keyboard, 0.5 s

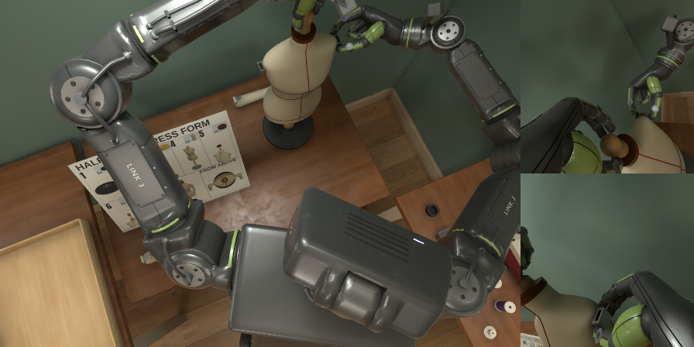R 167 699 493, -87 35 -35, -38 -1 93, 19, tips 16 28 124, 24 63 125, 7 62 125, -10 43 56, -22 42 51. L 78 568 456, 0 100 0, -51 0 -86, 34, tips 15 -22 124, 24 -71 126, 6 -71 125, -10 -42 58, -22 -41 52. Base. Camera 1109, -1 97 26, 100 1 0

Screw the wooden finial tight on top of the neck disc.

R> d1 x15 L> w1 q60 x22 thumb 0 -5 0 index -1 7 0 middle 0 4 1 ring 0 1 6 little 1 2 6
